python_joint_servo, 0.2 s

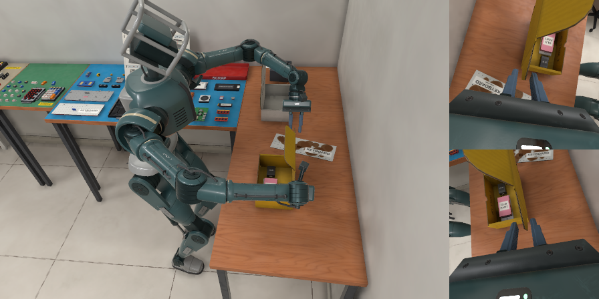R joints 96 40 -107 57 142 -77 -88, 578 -219 178, -6 64 -77, 100 9 0, 26. L joints 90 38 -91 82 113 -64 -46, 549 101 181, 6 -55 -83, -99 -11 0, 26. Torso joints 386. Base. Camera 594 -955 1099, -23 68 -70, 97 24 -8
right.servo_j([1.672, 0.698, -1.873, 0.999, 2.470, -1.335, -1.529])
right.gripper.move(0.026)
left.servo_j([1.564, 0.670, -1.582, 1.425, 1.980, -1.125, -0.805])
left.gripper.move(0.026)
torso.move(0.386)
base.move(0.000, 0.000, 0.000)

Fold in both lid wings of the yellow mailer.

right.servo_j([1.659, 0.693, -1.869, 1.009, 2.465, -1.316, -1.524])
left.servo_j([1.550, 0.662, -1.584, 1.424, 1.970, -1.108, -0.803])
